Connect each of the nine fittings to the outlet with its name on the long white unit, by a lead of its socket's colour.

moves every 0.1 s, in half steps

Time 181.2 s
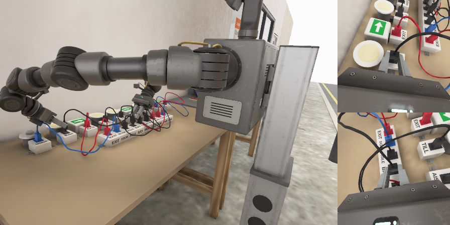C517 R461582486461572443417500556023e537507557 L392583448543566562582501443024e434516392

R500518500 L500518500
R500518500 L502520501
R501522498 L500522500
R502520501 L500522500
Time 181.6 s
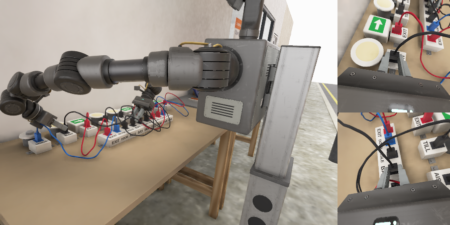C517 R461585485460572443417499556023e537510557 L393586448542565563582501443024e434519394

hold
hold
R499514502
hold
R499520502 L499518502
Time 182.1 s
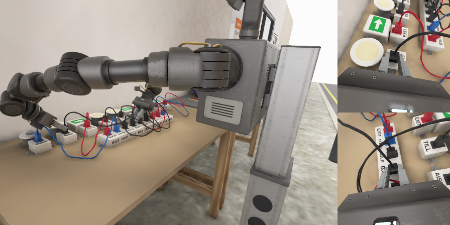C517 R461585485460571442417499556023e537510557 L393586448542565563582501443024e435520393

R499530502504500495500 L499528502494500501500
R499534502 L499532502
R499534502
L499528502
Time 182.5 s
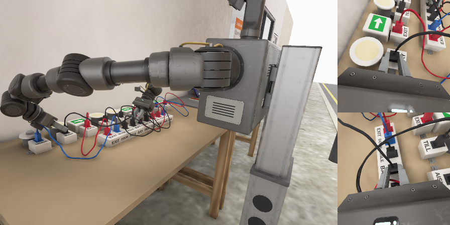C517 R461585485460571442417498556023e537511557 L393587448541566563583502444024e435521394

hold
hold
hold
hold
